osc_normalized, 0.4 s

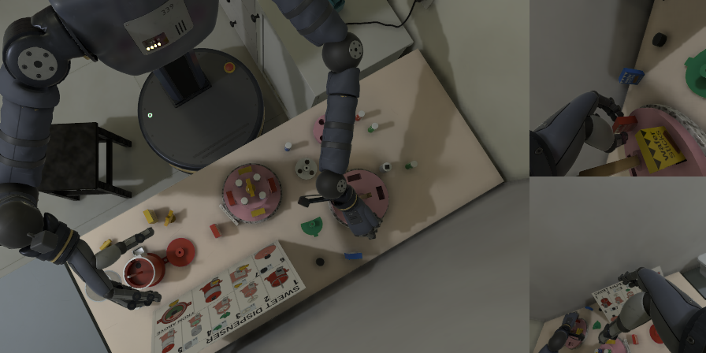R 517 -247 461, 30 79 -54, 87 -45 -18, 96, tips 15 -12 123, 21 106 124, 4 106 125, -13 107 122, -28 104 102. L 700 218 69, 20 56 -81, -96 29 -3, 27, tips 15 -26 124, 24 -67 125, 6 -68 125, -10 -42 62, -22 -39 56. Camera 571 -38 1201, -11 7 -99, 53 85 0

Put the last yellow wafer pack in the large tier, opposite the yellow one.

[0.000, 0.000, 0.000, 0.000, 0.000, 0.000, -1.00, 0.000, 0.000, 0.000, 0.000, 0.000, 0.000, 0.000, 0.000, 0.000, 0.000, 0.000, 0.000, 0.000, 0.000, 0.000, -0.045, -0.139, 0.215, 0.000, 0.001, -0.014, 0.44, 0.000, 0.000, 0.000, 0.000, 0.000, 0.000, 0.000, 0.000, 0.000, 0.000, -0.001, 0.013, 0.006, 0.001, 0.008]
